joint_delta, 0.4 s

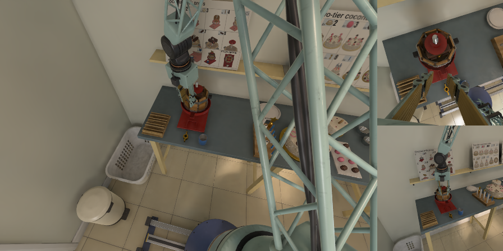R joints -35 37 113 -21 27 -100, 661 372 225, 16 -8 -98, -46 -89 0, 47. Torso joints 264. Base. Camera 51 227 844, 58 13 -81, 22 -97 0

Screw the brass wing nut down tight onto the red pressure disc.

R507545572659411319501 B500500500
